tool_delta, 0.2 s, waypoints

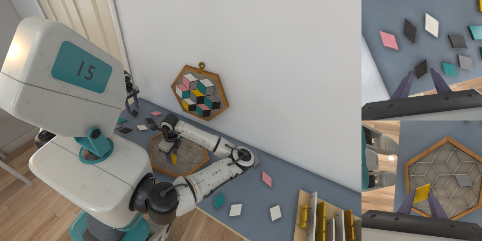R -41 754 463, 0 100 0, 52 0 85, 43. L -329 789 867, 0 100 0, -64 0 -77, 58. Base. Camera 834, 0 72 69, 100 0 0

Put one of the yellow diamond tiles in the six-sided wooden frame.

R546491504500500519491 L500500500500500500500 B500500500
